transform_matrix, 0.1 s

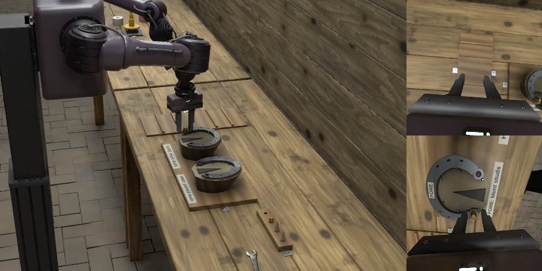R 403 120 95, 0 -1 -100, -98 -20 0, 32. L 459 349 169, 43 -1 -90, 0 -100 1, 44. Camera -25 -1727 1029, 23 86 -45, 97 -25 2
right matrix: 0.197 -0.980 0.001 0.403 -0.980 -0.197 -0.008 0.120 0.008 0.000 -1.000 0.095; gripper: 0.032
left matrix: 0.905 0.001 0.426 0.459 0.004 -1.000 -0.005 0.349 0.426 0.006 -0.905 0.169; gripper: 0.044

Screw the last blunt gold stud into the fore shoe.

right matrix: 0.197 -0.980 0.001 0.404 -0.980 -0.197 -0.008 0.120 0.008 0.000 -1.000 0.099
left matrix: 0.905 0.001 0.426 0.459 0.003 -1.000 -0.005 0.348 0.426 0.006 -0.905 0.169
